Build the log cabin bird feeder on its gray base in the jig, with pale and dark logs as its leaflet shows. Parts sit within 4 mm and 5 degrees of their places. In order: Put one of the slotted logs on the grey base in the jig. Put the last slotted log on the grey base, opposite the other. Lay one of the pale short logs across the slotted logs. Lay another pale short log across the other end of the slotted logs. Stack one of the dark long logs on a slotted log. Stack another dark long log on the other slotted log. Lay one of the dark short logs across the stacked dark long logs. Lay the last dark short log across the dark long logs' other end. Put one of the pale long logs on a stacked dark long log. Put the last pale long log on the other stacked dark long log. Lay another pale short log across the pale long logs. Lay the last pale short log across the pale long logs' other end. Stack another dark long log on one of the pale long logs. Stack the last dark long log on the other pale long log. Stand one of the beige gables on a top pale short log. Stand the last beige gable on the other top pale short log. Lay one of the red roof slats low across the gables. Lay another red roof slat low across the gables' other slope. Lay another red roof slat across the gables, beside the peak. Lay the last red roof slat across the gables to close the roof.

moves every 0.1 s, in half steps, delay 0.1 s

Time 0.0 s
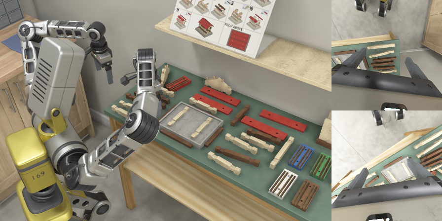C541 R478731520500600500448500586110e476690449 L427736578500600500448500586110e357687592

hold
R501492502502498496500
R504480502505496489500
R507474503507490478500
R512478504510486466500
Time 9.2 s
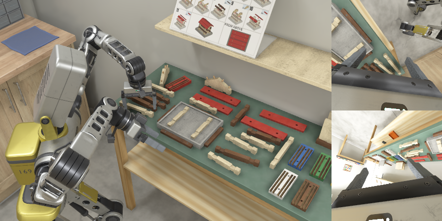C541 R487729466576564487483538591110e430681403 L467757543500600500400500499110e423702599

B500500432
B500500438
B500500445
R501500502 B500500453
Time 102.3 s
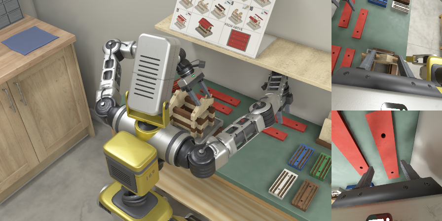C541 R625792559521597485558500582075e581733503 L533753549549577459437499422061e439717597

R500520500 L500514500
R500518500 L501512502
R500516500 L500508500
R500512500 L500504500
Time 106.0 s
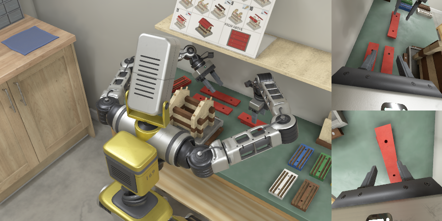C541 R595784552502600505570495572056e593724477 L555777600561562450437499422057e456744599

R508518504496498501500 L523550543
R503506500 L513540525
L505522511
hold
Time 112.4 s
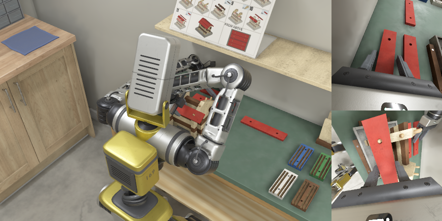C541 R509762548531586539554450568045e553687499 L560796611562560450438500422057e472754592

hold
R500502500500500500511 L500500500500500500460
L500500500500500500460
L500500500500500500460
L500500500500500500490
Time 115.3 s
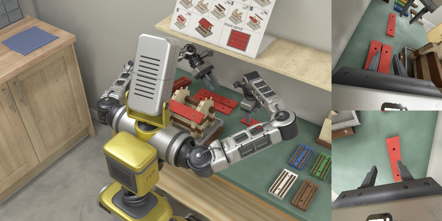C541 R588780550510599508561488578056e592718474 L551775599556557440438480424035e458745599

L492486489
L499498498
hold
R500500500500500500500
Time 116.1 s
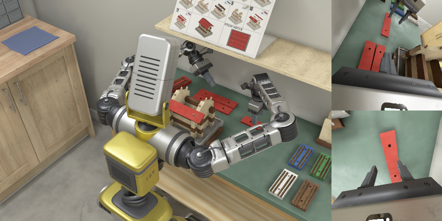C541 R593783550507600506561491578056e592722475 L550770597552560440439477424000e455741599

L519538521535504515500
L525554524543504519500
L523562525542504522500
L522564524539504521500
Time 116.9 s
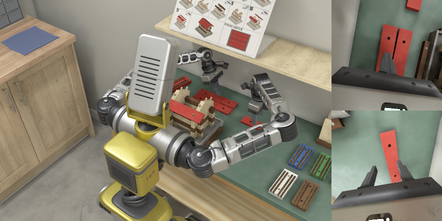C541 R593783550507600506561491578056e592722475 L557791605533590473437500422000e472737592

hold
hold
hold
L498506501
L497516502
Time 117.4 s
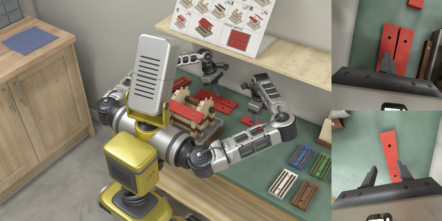C541 R593783550507600506561491578056e592722475 L557792605533591474437500422000e473738592

L497520502
L498516501
L500510500
hold
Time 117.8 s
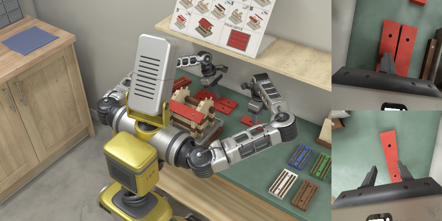C541 R593783550507600506561491578056e592722475 L557796605533590473437500422000e472740592

L502504503
L506504508
L510504510
L509504509
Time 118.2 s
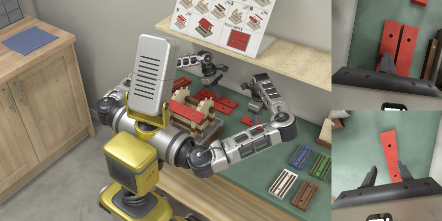C541 R592783550507600506561491578056e592722475 L558796606533590473437500422000e473740592

L509504509
L508504511
L508504511
L510504510
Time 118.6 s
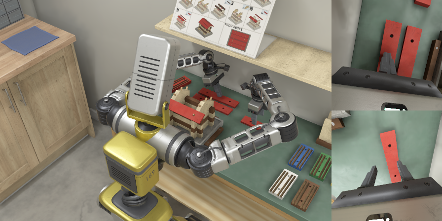C541 R593783550507600506561491578056e592722475 L559796608533590473437500422000e477741589

hold
hold
L501498502
L501490502
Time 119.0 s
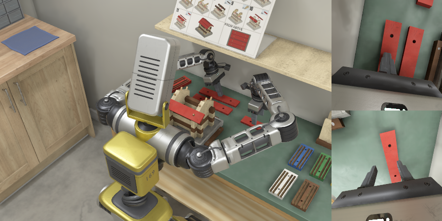C541 R592783550507600506561491578056e592722475 L560796609533590473437500422000e480742587

L501474502
L500464500
L500474500
hold
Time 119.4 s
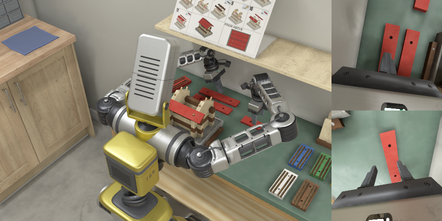C541 R593783550507600506561491578056e592722475 L560790609533591474437500422000e480739587

hold
hold
R510496500498500501500 L500484500498500497500
R522494504498500504500 L500472500493500490511
R533508506494502509500 L497470500486500480500
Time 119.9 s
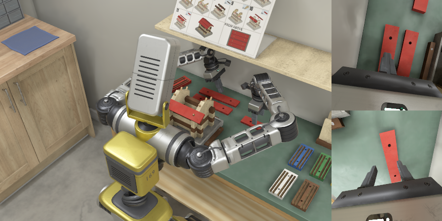C541 R593783550507600505561492578056e592722476 L561789609534590473437500422000e480738588

R538528505493502510500 L498476497478498472540
R530540504493500507500 L497486500471498466535
R517540503 L497494500470498460517
R508526501498500501500 L496504501471498462500
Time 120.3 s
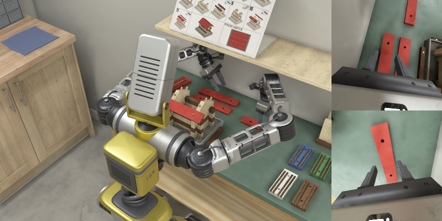C541 R600788551500600500562499578056e592726480 L560783609551577460438500421046e471741593

L494512502475498468500
L497522500482500478500
L499526498491500487500
L500518500495500493500
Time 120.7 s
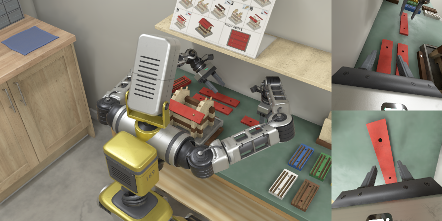C541 R601791551500600500562500578056e592727481 L559786609567554449439500421057e464752596

L500506500
hold
hold
L499508498501498502500
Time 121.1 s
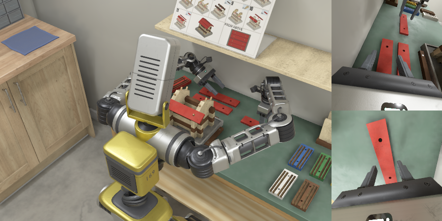C541 R601791551500600500562500578056e592727480 L559788609568551448439500421057e464754595

L499516498
L497522500500498500500
L500524500
L500524500
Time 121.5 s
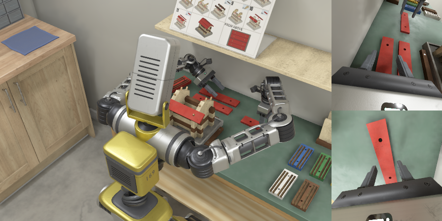C541 R601791551500600500562500578056e592727480 L559791609569552449440500420057e463756596

L500522500
L500516500
L500510500
hold
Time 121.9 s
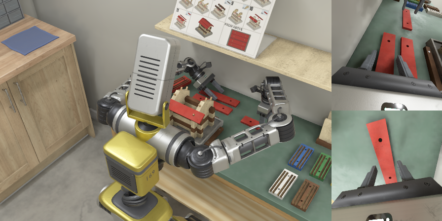C541 R601791551500600500562500578056e592727480 L559796609569552449440500420057e463758595

hold
hold
L500500500500500500460
L500500500500500500460
L500500500500500500460
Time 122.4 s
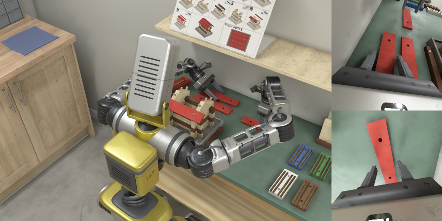C541 R601791551500600500562500578056e592727480 L559796609569552449440500420046e464758595

L500500500500500500490
L499490498500500500490
L499472498500500500490
L493450490495500503500e479470512
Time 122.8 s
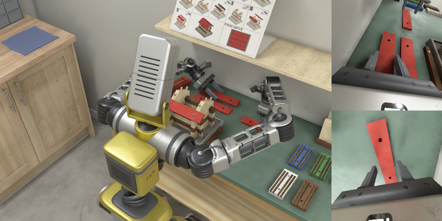C541 R602791551500600500562500578056e592727480 L559795609569552449440500420045e463758595

L481432477490500507500e466458521
L468424461485502510500e451462520
L460422450479504512500e451466517
L456422441476504515500
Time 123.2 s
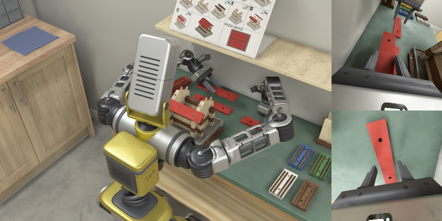C541 R601791551500600500562500578056e592727480 L554780603565551444440490420045e456751599

L452424439476504517500
L449428435476504517500
L449432435474502518500
L451438437477502519500
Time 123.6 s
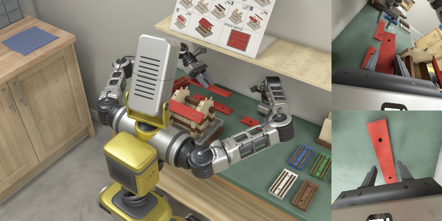C541 R601791551500600500562500578056e592728480 L543764589558548434441468425045e445743601

L453450440480504517500
L460468450485504513500
L472490464490502510500
L482502478
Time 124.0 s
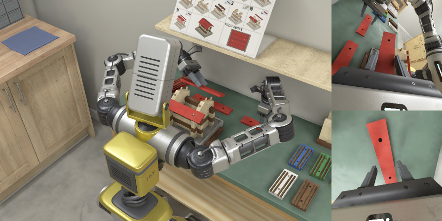C541 R601791551500600500562500578056e592728480 L534755577551545427445452432045e436740602

hold
hold
hold
hold
R497506500 L497504500
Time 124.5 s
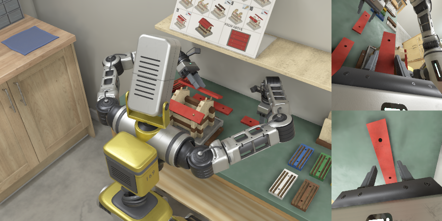C541 R601791551500600500562500578056e592728480 L532755575551545426446450432045e434740602

R497512500 L496510498497498500500
R499520498 L496512498
R500522500 L495510496500500500500
R500522500 L497510495
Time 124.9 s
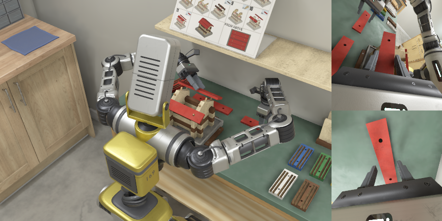C541 R601793551500600500562500578056e592729480 L531757575551544426446450432045e433741602

R500518500 L497510495
R500514500 L497510495
R500510500 L497510495
L498508497
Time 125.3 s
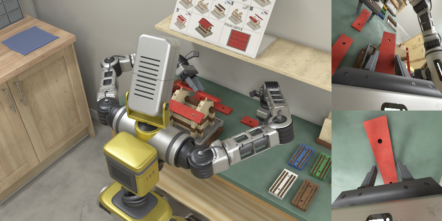C541 R601797551500600500562500578056e593731481 L531759574551544426446450432045e432742602

L496508498
hold
hold
hold
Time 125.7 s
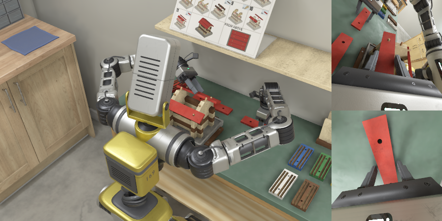C541 R601798551500600500562500578056e593731481 L530760573551544426446450432045e431742602

R500500500500500500460 L499502498500500500511
R500500500500500500460
R500500500500500500460 L502500499
R500500500500500500490
R500490500500500500490 L503492505
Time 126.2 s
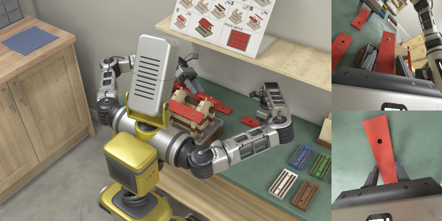C541 R601798551500600500562500578045e593731481 L530761573551544426446450432056e431743602

R498474501502502499490 L508480511
R485458503505502494500 L520480525504498495500e520482501
R465450505509504489500 L534492542510498490500e527488500
R448444510514508485500e496456483 L544512555514498485500
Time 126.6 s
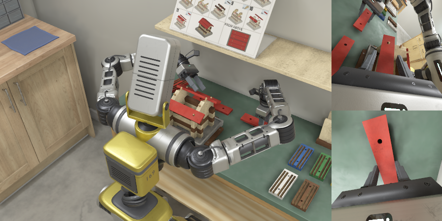C541 R600793552502600502563498578045e593728479 L532758576552544427446452431056e433741602

R437440515519512482500 L549532563521498481500
R432434519521512481500 L547554560527498476500
R431430520520510483500 L540578550532498475500
R432426519518510487500 L533592540533500477500
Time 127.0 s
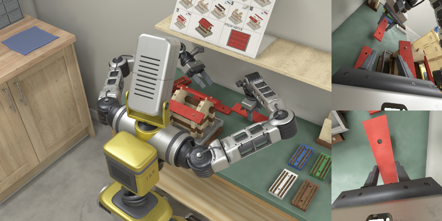C541 R587780555516598514567479571045e591718476 L542764588559547434441471425056e442743602

R433426516516510491500 L525594529532502480500
R430428512513506494500 L517582520527502486500
R428430509509504496500 L508562511514500492500
R423434503508502497500e467454516 L503538505
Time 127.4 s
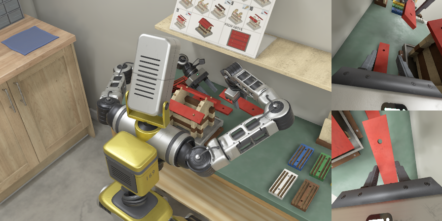C541 R572763558525594525569465563045e586709479 L548784595566551445437497422056e444752601

R419440496506500498500e465454513 L501516502502500499500
R414448490503496498500e464458515
R411456485502494499500e464462515
R407466483502492499500
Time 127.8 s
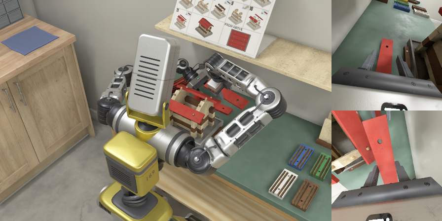C541 R554750558527592529568460561045e579699482 L549789596567551446437500422056e445755600

R404478482500492497500
R402490483502490496500
R401500484505488494500
R409510489506490491500
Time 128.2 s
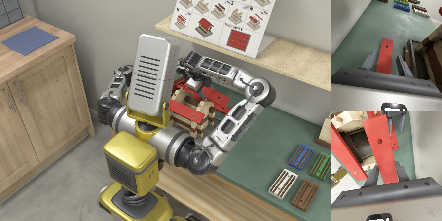C541 R533745554528591532563458565045e570692487 L549789596567551446437500422056e445755600

R419518493506490491500
R441524500505492494500
R466524504503496498500e471494518
R486520505502498499500
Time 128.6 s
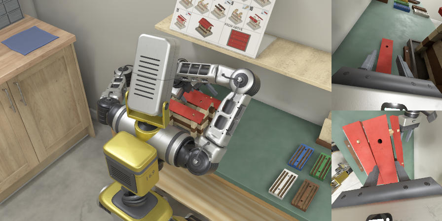C541 R515748553531587538555451567045e559688494 L549789596567551446437500422056e445755600

R495510503
hold
hold
hold
